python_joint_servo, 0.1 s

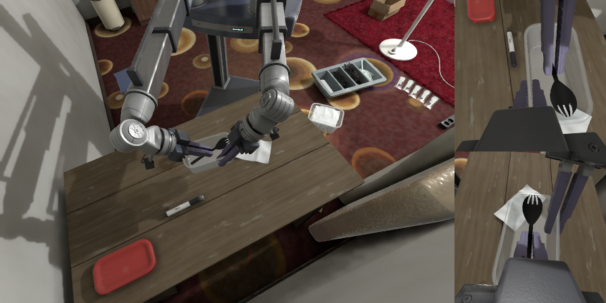R joints -16 200 217 38 -107 -110, 731 171 145, -44 49 -76, 75 66 -1, 7. L joints 16 121 116 36 -79 -69, 744 220 136, 33 -51 -79, -78 -62 7, 7. Torso joints 561. Camera 1003 370 696, -45 -22 -86, -33 94 -7
right.servo_j([-0.279, 0.200, 0.217, 0.662, -1.862, -1.913])
right.gripper.move(0.007)
left.servo_j([0.271, 0.121, 0.116, 0.629, -1.384, -1.207])
left.gripper.move(0.007)
torso.move(0.561)

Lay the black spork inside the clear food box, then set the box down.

right.servo_j([-0.287, 0.198, 0.215, 0.629, -1.845, -1.914])
right.gripper.move(0.008)
left.servo_j([0.274, 0.121, 0.115, 0.640, -1.384, -1.209])
